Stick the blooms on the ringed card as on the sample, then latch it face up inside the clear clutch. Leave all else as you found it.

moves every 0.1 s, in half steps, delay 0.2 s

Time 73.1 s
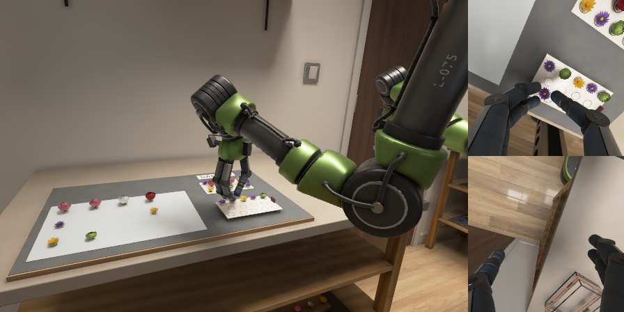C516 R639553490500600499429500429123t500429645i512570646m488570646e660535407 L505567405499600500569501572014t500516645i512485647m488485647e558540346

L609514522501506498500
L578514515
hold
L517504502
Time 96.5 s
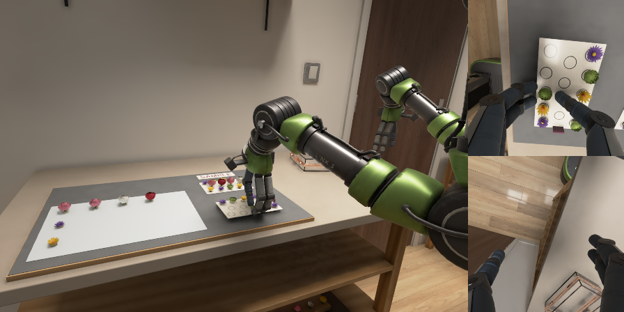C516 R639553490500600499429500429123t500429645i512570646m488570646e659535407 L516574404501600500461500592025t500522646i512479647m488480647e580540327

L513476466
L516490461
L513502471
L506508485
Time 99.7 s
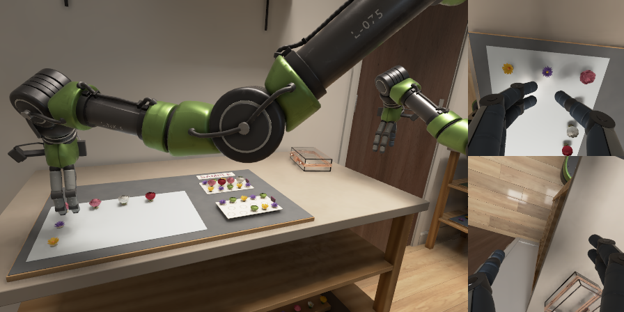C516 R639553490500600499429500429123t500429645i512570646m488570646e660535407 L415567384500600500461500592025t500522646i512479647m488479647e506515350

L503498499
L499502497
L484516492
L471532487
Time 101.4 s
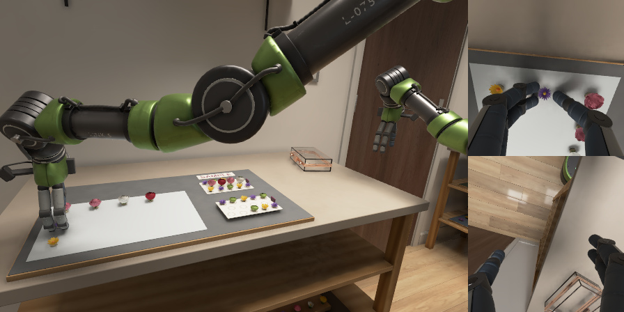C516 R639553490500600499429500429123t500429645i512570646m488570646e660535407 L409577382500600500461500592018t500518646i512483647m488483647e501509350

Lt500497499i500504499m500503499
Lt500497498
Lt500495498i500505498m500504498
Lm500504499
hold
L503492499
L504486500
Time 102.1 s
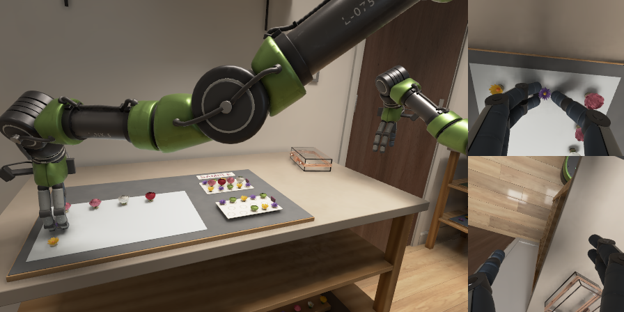C516 R639553490500600499429500429123t500429645i512570646m488570646e660535407 L409577382500600500461500592014t500516645i512485647m488485647e501509350

L515462501
L532442504
L565442510
L597458518
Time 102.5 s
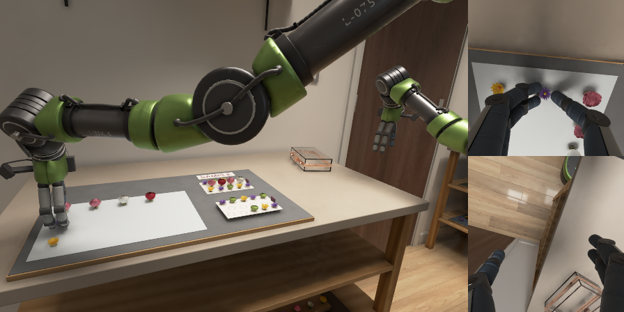C516 R639553490500600499429500429123t500429645i512570646m488570646e660535407 L410575382500600500461500592013t500516645i512485647m488485647e501510350

L624480523
L634492526
L638498526
L636500525
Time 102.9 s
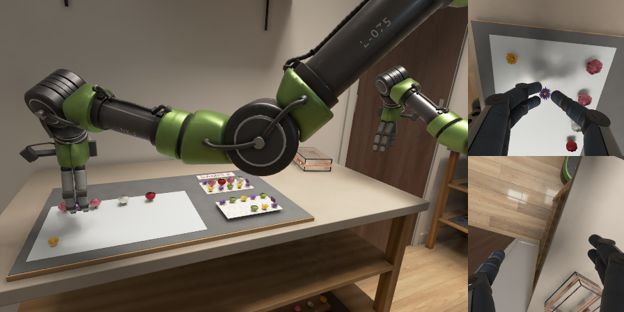C516 R639553490500600499429500429123t500429645i512570646m488570646e660535407 L423567385499600500461500592013t500516645i512486647m488486647e514521349

L636500525
L636500525
L636498525
L636498525
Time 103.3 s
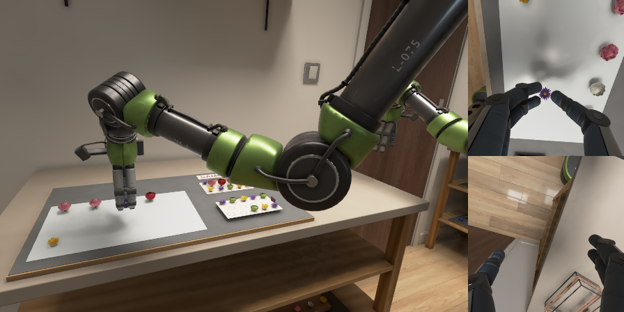C516 R639553490500600499429500429123t500429645i512570646m488570646e660535407 L446567389499600500461500592013t500516645i512486647m488486647e533533348

L636498525
L636500525
L635500527
L635500527
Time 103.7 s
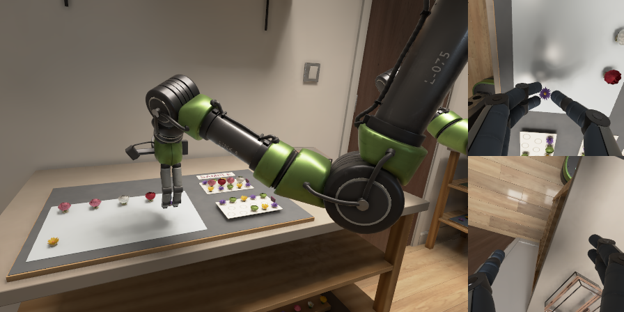C516 R639553490500600499429500429123t500429645i512570646m488570646e660535407 L468567393499600500461500592013t500516645i512486647m488486647e551539345

L634504526
L630508524
L614512520
L592512515
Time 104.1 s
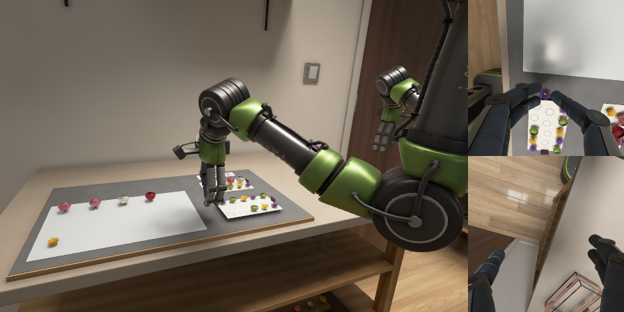C516 R639553490500600499429500429123t500429645i512570646m488570646e660535407 L491567398499600500461500592013t500516645i512486647m488486647e567541339

L556508510
hold
hold
L501500498
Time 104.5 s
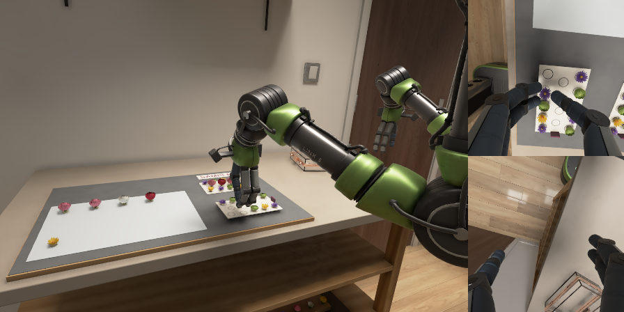C516 R639553490500600499429500429123t500429645i512570646m488570646e660535407 L508569401500600500461500592013t500516645i512486647m488486647e577541331

hold
hold
L501518498501500498500
L501534498
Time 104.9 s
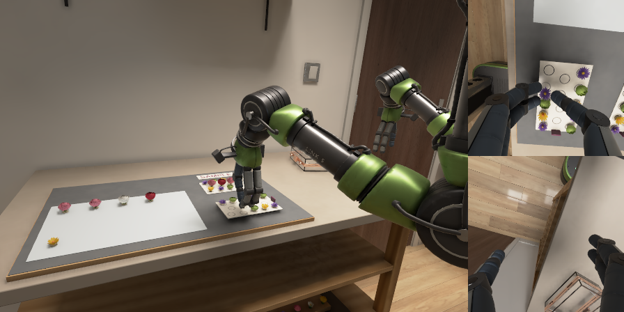C516 R639553490500600499429500429123t500429645i512570646m488570646e659535407 L509570401500600500461500592013t500516645i512486647m488486647e577541331

L501534498
hold
hold
hold
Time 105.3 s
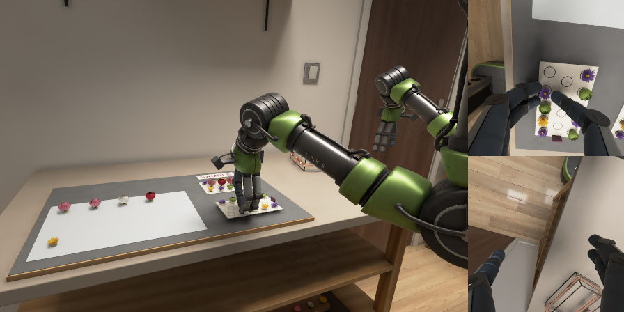C516 R639553490500600499429500429123t500429645i512570646m488570646e660535407 L509574401501600500461500592013t500516645i512486647m488486647e578541330

hold
Lt500498500i500501500m500502500
Lt500501500i500501500m500501500
Lt500502500i500498500m500498500
Lt500503500i500497500m500497500
Lt500504500i500496500m500495500
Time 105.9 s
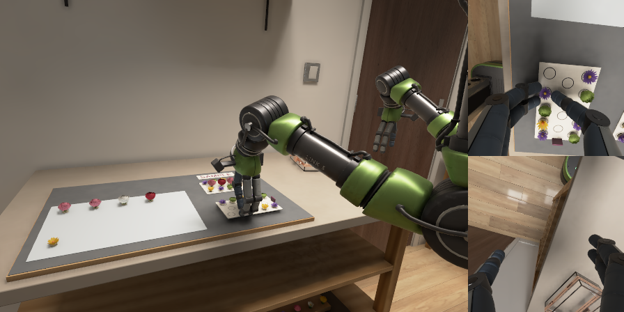C516 R639553490500600499429500429123t500429645i512570646m488570646e660535407 L509574401501600500461500592014t500516646i512485647m488485647e578541330

Li500496500
Li500497500m500496500
hold
hold
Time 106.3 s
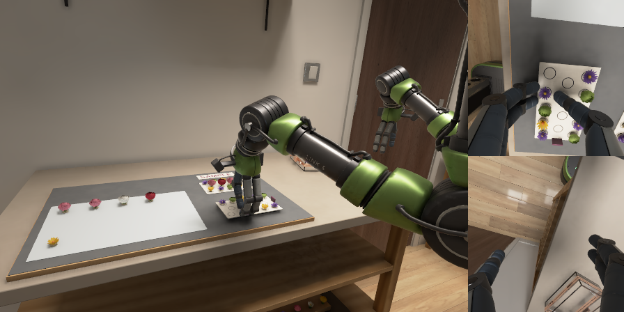C516 R639553490500600499429500429123t500429645i512570646m488570646e660535407 L509574401501600500461500592021t500520646i512482647m488481647e578541330

hold
L501490498
L502474496
L508466484
L516476466
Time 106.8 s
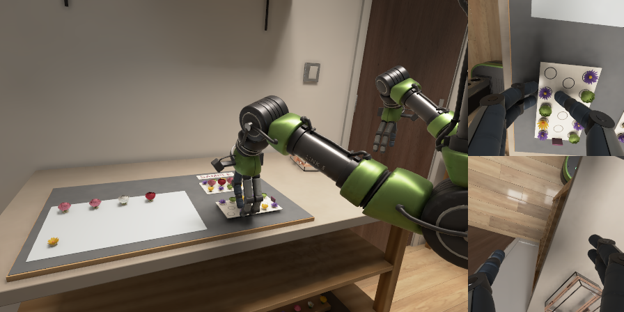C516 R639553490500600499429500429123t500429645i512570646m488570646e660535407 L509574401501600500461500592024t500521646i512480647m488479647e578541330

L519490460
L514504469
L508508486
L503510495
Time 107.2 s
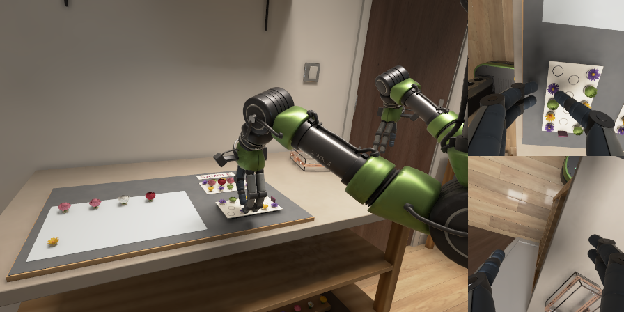C516 R639554490500600499429500429123t500429645i512570646m488570646e660535407 L510570397501600500461500592024t500521646i512480647m488479647e581540328

L500508500
hold
L501494498t500501500m500501499
L501480498
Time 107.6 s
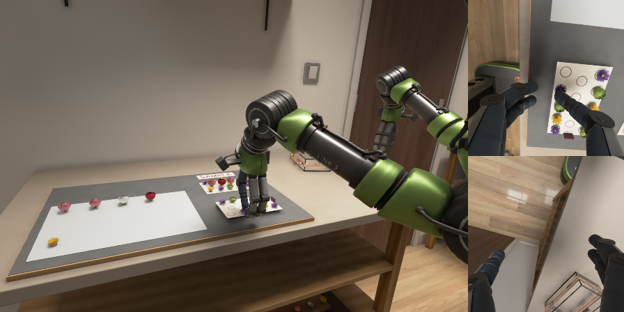C516 R639553490500600499429500429123t500429645i512570646m488570646e659535407 L511572395501600500461500592024t500521645i512480647m488479647e583540327

L480472491
L441476480
L404488467
L385496461
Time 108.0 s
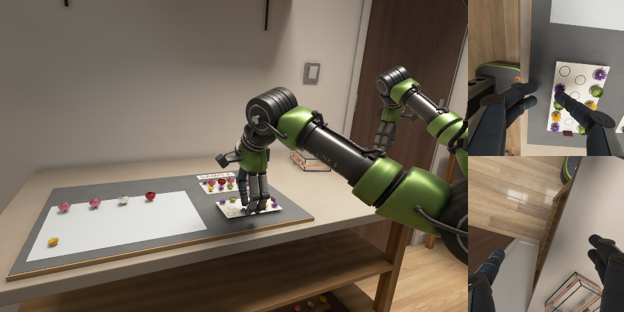C516 R639553490500600499429500429123t500429645i512570646m488570646e659535407 L511569395501600500461500592024t500521645i512480647m488480646e582540328

L377498459
L375498458
L376496456501500503500
L378496457
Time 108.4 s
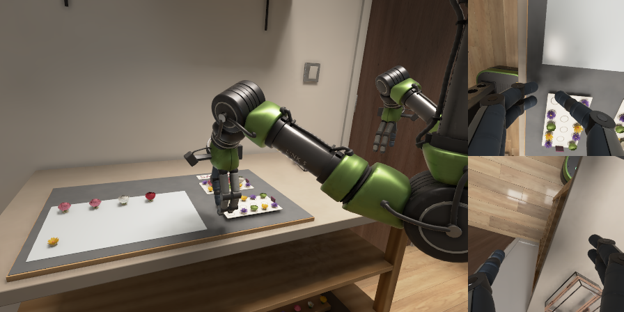C516 R639554490500600499429500429123t500429645i512570646m488570646e660535407 L493568390501600500461500592024t500522645i512480647m488480646e572541336

L379496460
L379496460
L377496459
L378496457
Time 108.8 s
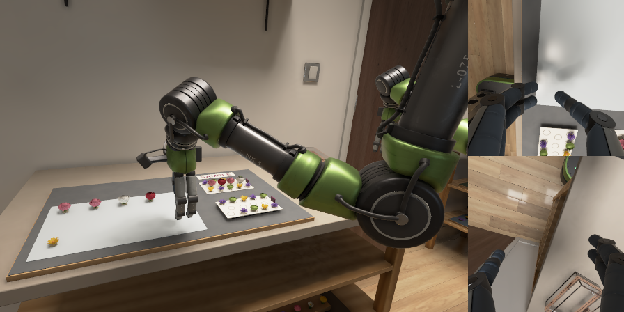C516 R639553490500600499429500429123t500429645i512570646m488570646e660535407 L472568383501600501461499592024t500522645i512480647m488480646e556540341

L378496457
L379496458
L379494460
L379494460
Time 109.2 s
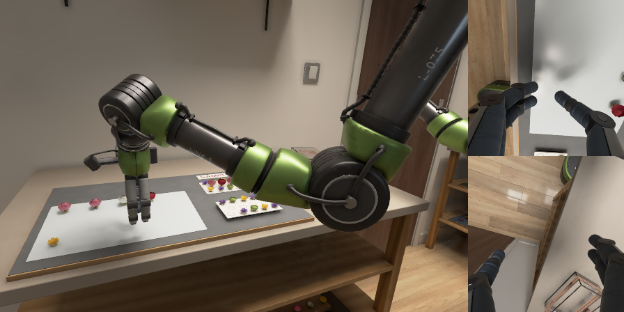C516 R639553490500600499429500429123t500429645i512570646m488570646e660535407 L451568377501600501461500592024t500522645i512480647m488480646e539536343

L388494463
L408496469
L437496478
L468496488
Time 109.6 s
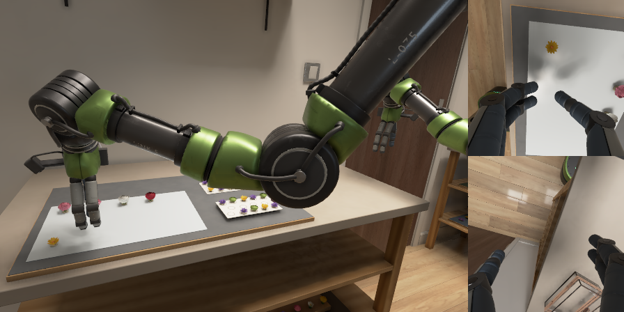C516 R639553490500600499429500429123t500429645i512570646m488570646e660535407 L430567370501600501461500592024t500522645i512480647m488480646e521527343

hold
hold
hold
hold
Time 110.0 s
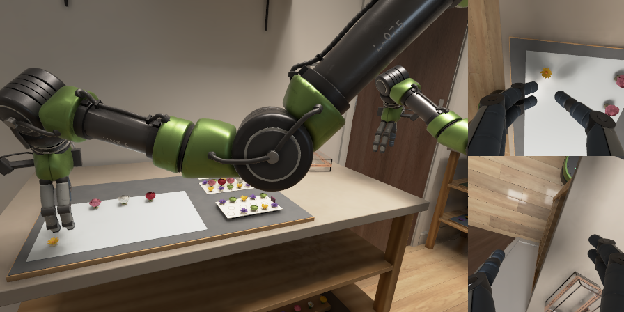C516 R639553490500600499429500429123t500429645i512570646m488570646e660535407 L421567368500600501461500592024t500522645i512480647m488480646e514522342

L482514491499500502500
L467530485
L467546485
L481552490
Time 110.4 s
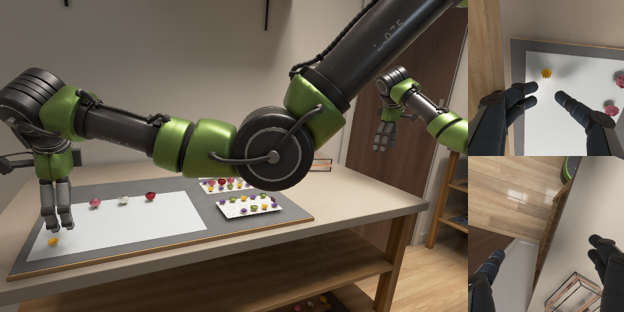C516 R639553490500600499429500429123t500429645i512570646m488570646e660535407 L421568367500600501461500592024t500522645i512480647m488480646e513522342

L495538497
hold
L503502499
hold
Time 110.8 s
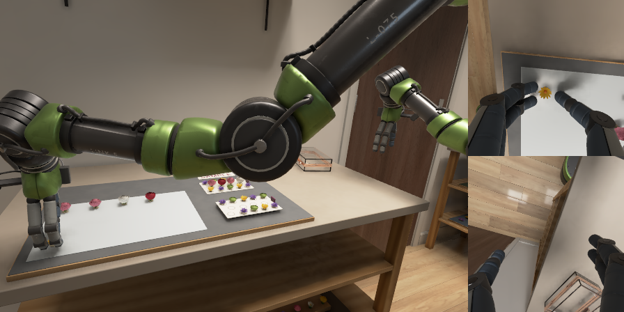C516 R639553490500600499429500429123t500429645i512570646m488570646e660535407 L416576366500600500461500592024t500522645i512480647m488480646e510519342

hold
L503498499
hold
hold
L504496500
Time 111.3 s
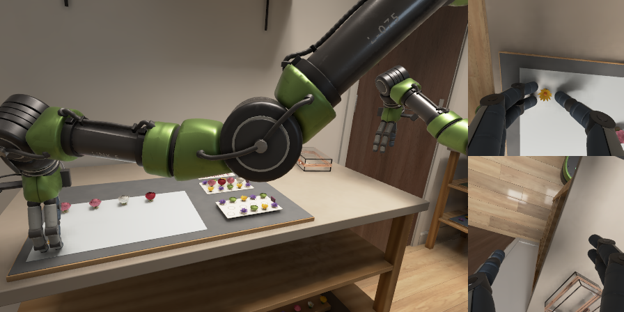C516 R639553490500600499429500429123t500429645i512570646m488570646e660535407 L416577366500600500461500592024t500522645i512480647m488480646e510519342

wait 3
Lt500496500i500505499m500503500
Lt500495500i500506499m500504500
Li500506500
Lt500495500i500505500m500504500
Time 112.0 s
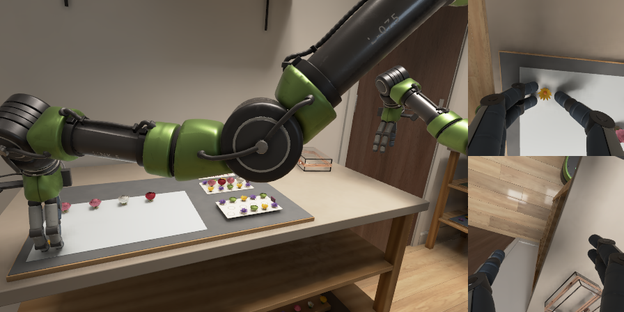C516 R639553490500600499429500429123t500429645i512570646m488570646e660535407 L416577366500600500461500592021t500520645i512482647m488481646e510519342

Lt500501500i500499500m500504500
Lt500501500m500504501
Lm500504500
Lt500496499i500504499m500501499
Lt500495499m500501499
L502494501
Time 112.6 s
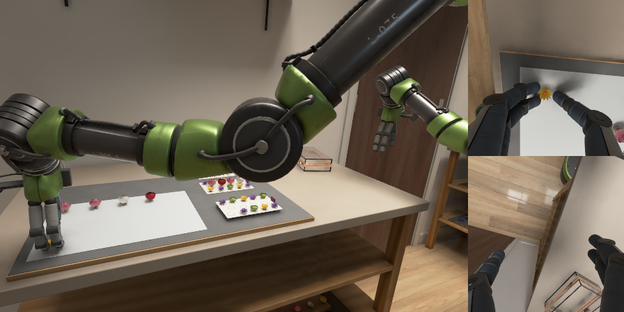C516 R639553490500600499429500429123t500429645i512570646m488570646e660535407 L416576366500600500461500592016t500518646i512484646m488486647e510519342

L504486500m500502499
L513460505
L531438510i500504499
L562440524
L592458536498500499500
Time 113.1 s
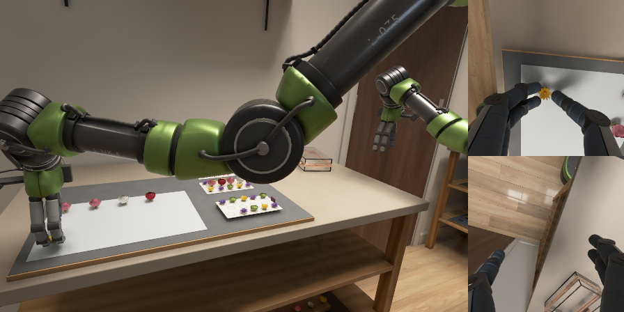C516 R639553490500600499429500429123t500429645i512570646m488570646e660535407 L417573366499600500461500592014t500516646i512485647m488486646e510519342

L617480544
L626492549
L630498549
L632500550
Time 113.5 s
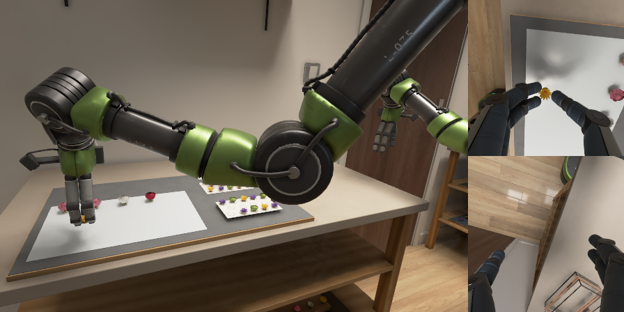C516 R639553490500600499429500429123t500429645i512570646m488570646e660535407 L432567372499600500461500592013t500516646i512485647m488486646e521527343

L632500550
L632500550
L630500549
L630500549
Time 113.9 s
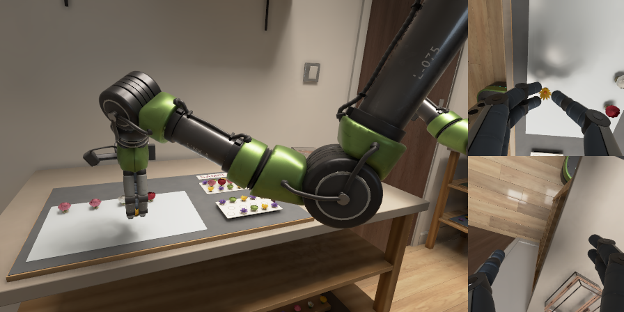C516 R639553490500600499429500429123t500429645i512570646m488570646e660535407 L454567381499600499461500592013t500516646i512485647m488486646e539536344

L630500549
L629500551
L629504551501500498500
L626508549
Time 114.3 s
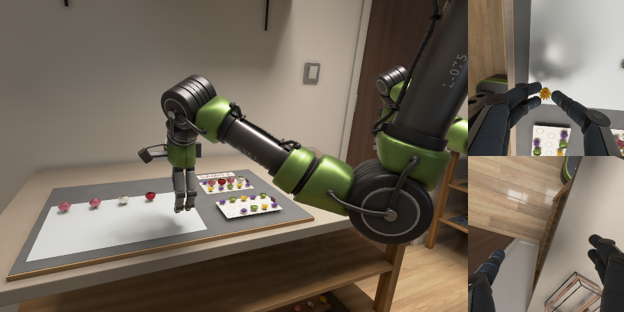C516 R639553490500600499429500429123t500429645i512570646m488570646e660535407 L476567389499600499461500592013t500516646i512485647m488486646e556540342

L610512541
L588514531
L555510520
hold
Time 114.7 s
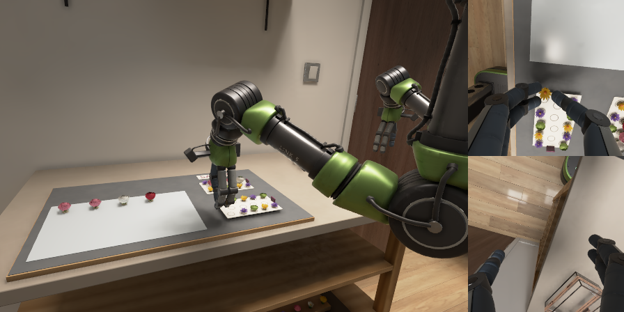C516 R639553490500600499429500429123t500429645i512570646m488570646e660535407 L496568397500600499461501592013t500516646i512485647m488486646e570541337

hold
L501500498
hold
hold
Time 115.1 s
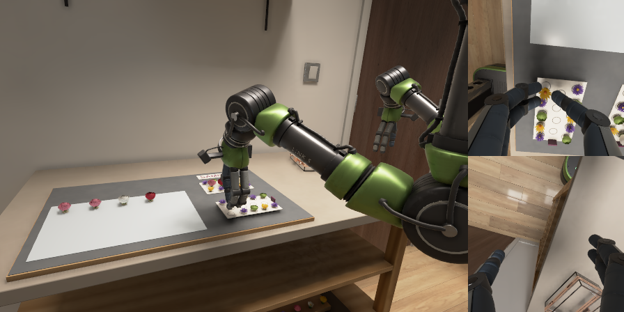C516 R639553490500600499429500429123t500429645i512570646m488570646e660535407 L501570399500600500461500592013t500516646i512485647m488486646e574541334

hold
hold
L499500497
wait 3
L501516498
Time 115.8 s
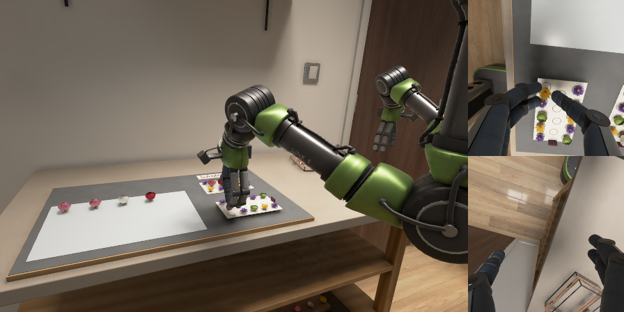C516 R639553490500600499429500429123t500429645i512570646m488570646e660535407 L501570399500600500461501592013t500516645i512485647m488486646e574541334

L502532501
L502532501500502500500
hold
hold
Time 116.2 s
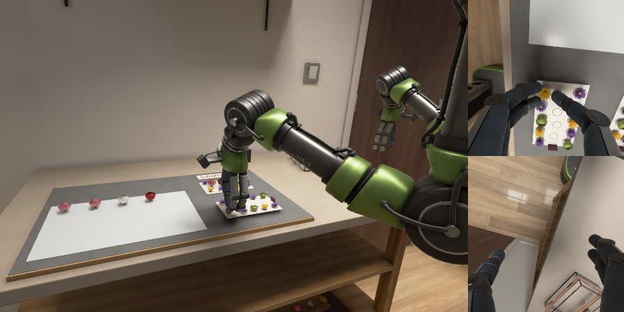C516 R639553490500600499429500429123t500429645i512570646m488570646e660535407 L501573399500600500461501592013t500516645i512485647m488486646e574541334

L501500498502500501500
hold
hold
hold
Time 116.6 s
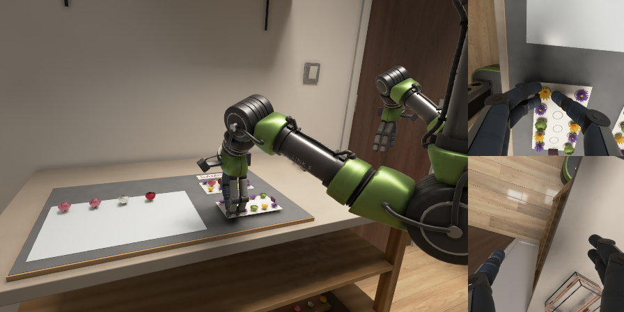C516 R639553490500600499429500429123t500429645i512570646m488570646e660535407 L501574399500600500462500592013t500516645i512485647m488486646e575541334

Lt500498499i500502499m500501500
Lt500499500i500500501m500500501
Lt500502500i500498500m500498500
Lt500503500i500497500m500497500
Lt500505500i500496500m500496500
Li500496500m500496500
Lm500497500
Li500497500
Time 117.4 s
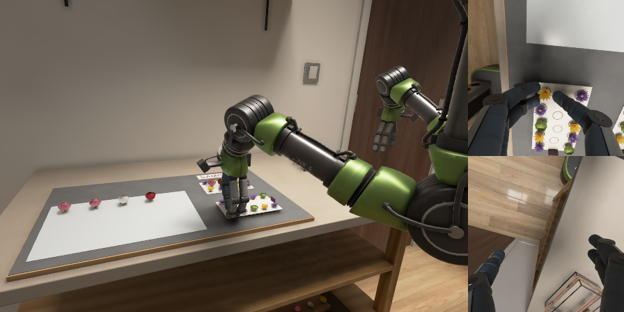C516 R639553490500600499429500429123t500429645i512570646m488570646e660535407 L501575399500600500462500592018t500519645i512483647m488484646e575541334

L502488496i500499500
L503472495
L507466483m500499500
L514476465
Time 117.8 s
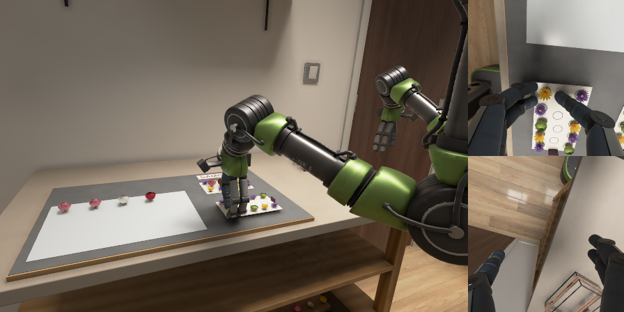C516 R639553490500600499429500429123t500429645i512570646m488570646e660535407 L501574399500600500462500592024t500521646i512480647m488481646e575541334

L518492458m500499500
L514502469
L506508485
L502510496
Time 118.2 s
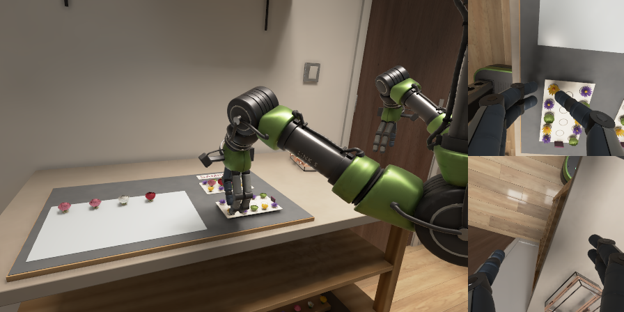C516 R639554490500600499429500429123t500429645i512570646m488570646e660535407 L503570395500600500462500592024t500522646i512480647m488480646e578541332

hold
L501504498
L501494498
L501478498
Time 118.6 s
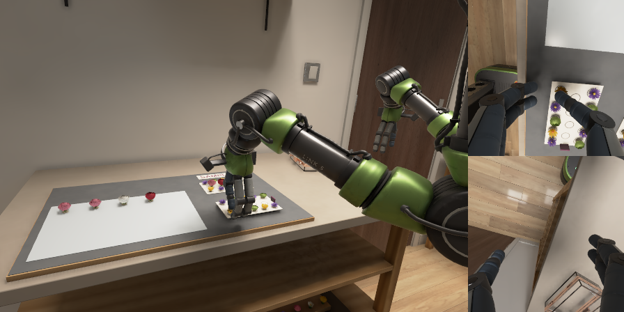C516 R639553490500600499429500429123t500429645i512570646m488570646e659535407 L503572393500600500462500592024t500521645i512480647m488480646e579541331

L477472506500502500500
L434478517500504500500
L394488529500506500500
L368494534500508500500
